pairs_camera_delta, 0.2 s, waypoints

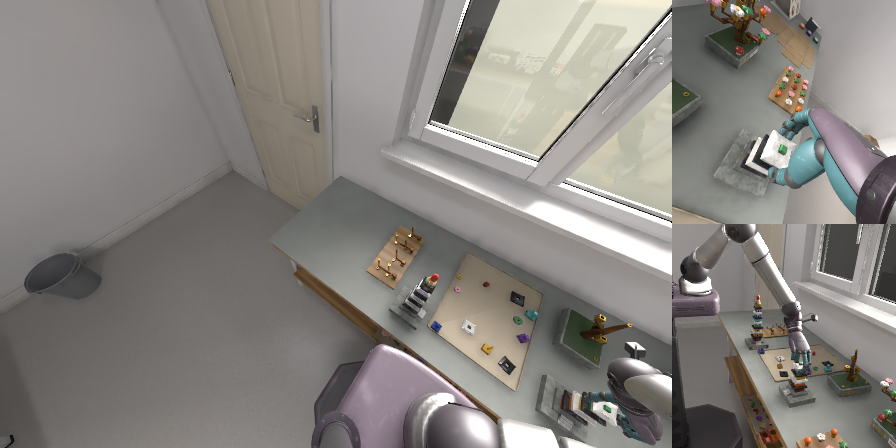R 721 495 596, 0 60 80, 77 51 -38, 52, tips 14 11 124, 24 78 125, 7 78 125, -10 44 56, -22 42 51. Base. Camera 933, 0 -60 -80

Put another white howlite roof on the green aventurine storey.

position x=+0 y=+0 z=+0 grip=+7 thumb thumb_x=+1 thumb_y=-1 thumb_z=+0 index index_x=+0 index_y=+5 index_z=+0 middle middle_x=+0 middle_y=+7 middle_z=+0 ring ring_x=+0 ring_y=-1 ring_z=+3 little little_x=+1 little_y=-3 little_z=+3 | base forward=+0 left=+0 turn_left=+0.0
